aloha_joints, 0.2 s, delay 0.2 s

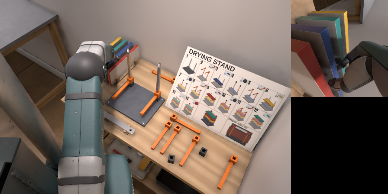R joints -93 60 70 -1 -65, 38 773 108, 52 50 -70, -76 64 -11, 10, tips 15 29 125, 15 65 125, 6 43 75. Torso joints 612. Base. Camera 189 -80 874, 0 61 -79, 100 0 1
[-1.630, 1.040, 1.224, -0.021, -1.129, 0.11, 0.015, 0.029, 0.125, 0.015, 0.065, 0.125, 0.006, 0.043, 0.075, 0.612, 0.000, 0.000, 0.000]

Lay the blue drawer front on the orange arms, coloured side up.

[-1.623, 1.071, 1.181, -0.010, -1.133, 0.11, 0.015, 0.029, 0.125, 0.015, 0.065, 0.126, 0.006, 0.043, 0.075, 0.612, 0.000, 0.000, 0.000]
